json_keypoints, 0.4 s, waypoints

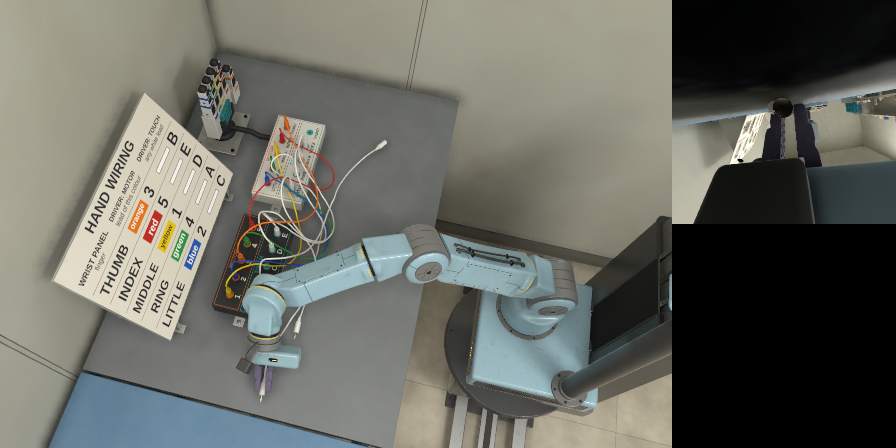R 660 389 14, -9 76 -64, -99 -11 0, 10. Base. Camera 468 594 1296, 9 -43 -90, -97 -23 1
{"arm": {"points": [670.3, 297.7, 91.0, 675.0, 391.0, 14.2, 644.9, 387.6, 14.2]}, "base": [0.0, 0.0, 0.000]}

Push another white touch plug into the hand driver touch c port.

{"arm": {"points": [669.5, 299.4, 120.2, 669.4, 389.4, 40.2, 649.5, 386.1, 39.0]}, "base": [0.0, -0.3, 0.000]}
